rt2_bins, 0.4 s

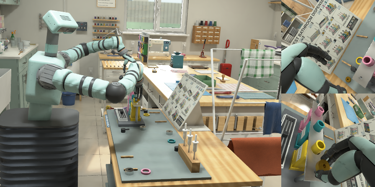R 502 -15 172, -3 3 -100, 51 86 1, 19, tips 14 22 104, 20 54 106, 5 53 105. L 498 258 274, 0 0 -100, -94 34 0, 61, tips 13 -3 105, 20 -76 106, 6 -76 105. Base. Camera 198 -1735 631, 18 95 -24, 98 -17 5

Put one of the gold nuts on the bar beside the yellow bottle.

0 128 127 123 129 128 128 243 128 128 128 128 128 128 128 128 128 128 128 128 128 128 128 62 128 128 128 128 128 128 128 128 128 128 128 128
